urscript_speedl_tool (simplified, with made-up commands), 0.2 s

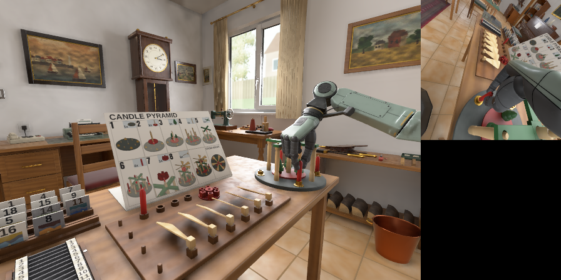R 295 186 634, 3 100 1, -94 3 -35, 2, tips 20 40 148, 22 67 150, 8 54 76, -13 52 67. Camera 273, 0 16 99, 100 1 0

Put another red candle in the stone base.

speedl(in_tool([-0.001, 0.003, 0.023, 0.00, 0.00, 0.00]), a=5)
rq_move(255)
set_thumb([0.000, 0.000, 0.000])
set_index([0.000, 0.000, 0.000])
set_middle([0.000, 0.000, 0.000])
set_ring([0.000, 0.000, 0.000])
